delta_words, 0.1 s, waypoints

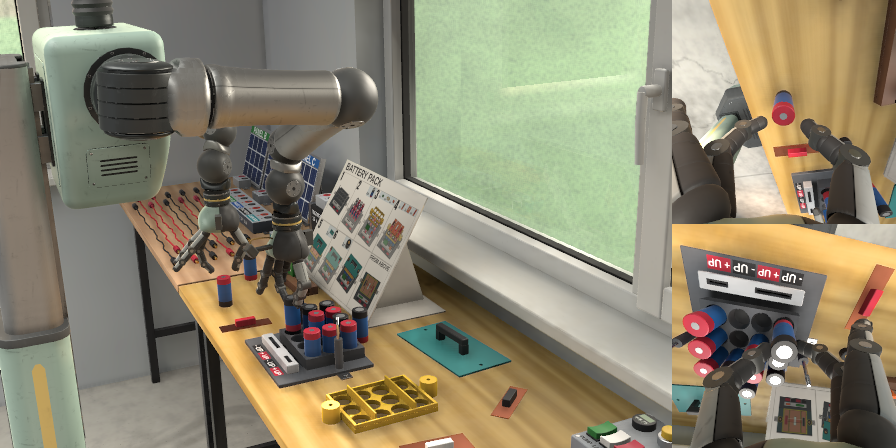R -119 649 1614, -1 100 -1, -60 1 80, 26, tips 0 -23 145, 23 83 144, 0 21 147, -23 83 144. L -287 656 1842, 0 100 0, 99 0 13, 38, tips 0 29 145, 23 -102 129, 0 -27 147, -23 -102 129. Base. Camera 754, -1 29 96, 100 4 0

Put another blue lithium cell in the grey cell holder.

R down 15 close 14t500511497i500505496m500483494r500505496 L down 15 tipaway 0 open 8t500504500i500501501m500496500r500501500 B500500500
